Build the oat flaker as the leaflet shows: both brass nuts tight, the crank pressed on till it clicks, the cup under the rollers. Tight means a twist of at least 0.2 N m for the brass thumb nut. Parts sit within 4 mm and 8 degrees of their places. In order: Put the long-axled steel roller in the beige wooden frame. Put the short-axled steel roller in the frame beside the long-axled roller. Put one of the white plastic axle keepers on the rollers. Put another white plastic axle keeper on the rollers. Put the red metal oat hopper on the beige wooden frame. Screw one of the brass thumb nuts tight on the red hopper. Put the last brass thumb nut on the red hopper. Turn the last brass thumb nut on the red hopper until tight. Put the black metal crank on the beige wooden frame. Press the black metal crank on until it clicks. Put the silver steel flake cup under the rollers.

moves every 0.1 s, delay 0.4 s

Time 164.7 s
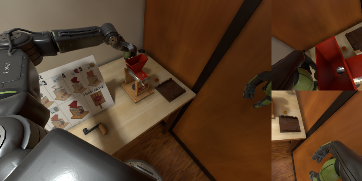C552 R598581307497598482518518597028t515525624i524568625m507569625r490540566l479539559e631538224 L493607388500600500435500424010t516471624i515436625m506456571r490460563l479461557e413550329 E525552

hold
L497498501501504500500m500500497r500499497l500499498
L497498501501511500500
L496499500500515500500
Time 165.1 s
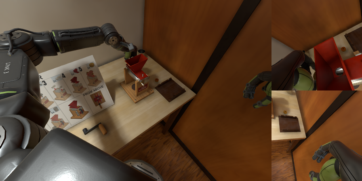C552 R598581307497598482517518597028t515525624i524568625m507569625r490540566l479539559e630538224 L493607388500600500435500424007t517469624i516438625m507456567r490460560l479461554e413550329 E525552

L496499500500516500500t501466484m500499498r499499499l500499499
L496499500500517500500
L496499500500518501500
L496499500500518501500t497468485r500499499l500499499
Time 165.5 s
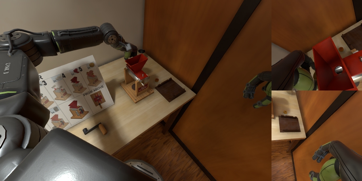C552 R598581308497598482518518597028t515525624i524568625m507569625r490540566l479539559e630538224 L493607388500600500425500434007t519469624i516438625m507456565r490459557l479460552e413550329 E525552

L496499500500518500500
L496499500500517500500t494470486i507534482r500498499
L496499500500517500500
L495499502501518501500t491473487e511502505
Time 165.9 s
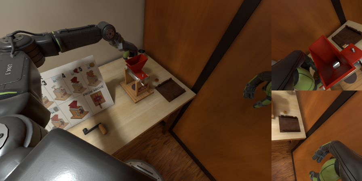C552 R598581307497598482517518597028t515525624i524568625m507569625r490540566l479539559e630538224 L493607388500600500411500455005t523466623i515438625m507455563r490458557l478459552e414552329 E525552

L493498504501518501500t497474487i506530485e512499506
L498500500500500500500e502501501
hold
Lt495486493i506529484
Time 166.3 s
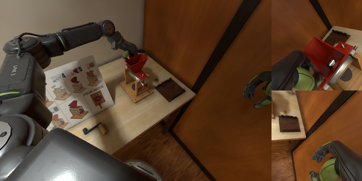C552 R598581308497598482517518597028t515525624i524568625m507569625r490540566l479539559e630538224 L493608387501600498402500479000t524460621i516442623m507455563r490457556l478458551e417555331 E525552

Li506530483
hold
Lt494488494i506531483
hold
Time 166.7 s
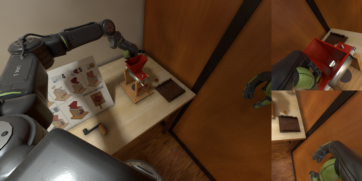C552 R598582307497598482517518597028t515525624i524568625m507569625r490540566l479539559e630538223 L494608387503600497402502479000t525445615i516445624m507455563r490457556l478458551e418555331 E525552

L494500499501503502500t493495498i504523489m500499498r500499498l500499498
L494500498501507501500t492503501i502516494m500499497
L494500498502509501500t491511503i500508498r500499498
L494500497502510501500t491517505i499500501m500499498
L495501497502508502500t491514505i500503500m500501502r500501502l501501502
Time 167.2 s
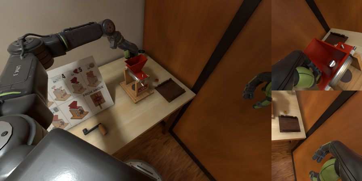C552 R598582307497598482517518597028t515525624i524568625m507569625r490540566l479539559e630538223 L494608387502600497402501480000t526444616i516446624m507455562r490457555l478458551e418555331 E525552

L499499498501498500500t493501501i503517493m500501505r500502504l501502503
L499499498501496500500t494489495i506530483l501502503
Lt495483491i507533479m500500502r500500501
Lt495483491i507533479
